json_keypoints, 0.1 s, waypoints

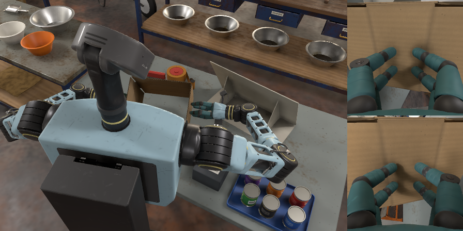R 477 -138 961, 9 98 -18, 54 -20 -82, 27, tips 19 -20 130, 19 23 132, -19 23 131, -19 -21 130. L 469 145 961, 13 -98 -17, -54 -22 81, 25, tips 18 19 130, 19 -22 131, -19 -22 131, -19 19 130. Base. Camera -373 -235 1839, 67 15 -73, 20 -98 -1
{"right": {"points": [465.9, -255.7, 982.0, 464.4, -133.4, 980.0, 489.7, -142.8, 941.5], "thumb": [18.6, -20.2, 130.2], "index": [18.6, 23.0, 131.5], "middle": [-18.6, 22.5, 130.9], "ring": [-18.6, -20.8, 130.4]}, "left": {"points": [452.9, 261.9, 981.3, 457.0, 139.9, 978.7, 481.0, 149.6, 942.5], "thumb": [18.3, 19.0, 130.0], "index": [18.6, -21.7, 130.6], "middle": [-18.6, -21.6, 131.1], "ring": [-18.6, 18.9, 129.7]}, "base": [0.0, 0.0, 0.000]}

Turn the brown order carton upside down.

{"right": {"points": [471.3, -249.3, 998.1, 473.0, -128.5, 975.5, 484.0, -149.0, 928.2], "thumb": [18.6, -24.9, 131.3], "index": [18.6, 23.2, 131.5], "middle": [-18.6, 22.6, 131.1], "ring": [-18.6, -24.8, 131.4]}, "left": {"points": [456.4, 255.5, 998.2, 464.9, 136.0, 973.4, 474.3, 154.9, 930.8], "thumb": [18.3, 22.0, 131.1], "index": [18.6, -22.1, 130.6], "middle": [-18.6, -22.0, 131.2], "ring": [-18.6, 22.1, 130.7]}, "base": [0.1, -0.2, 0.000]}
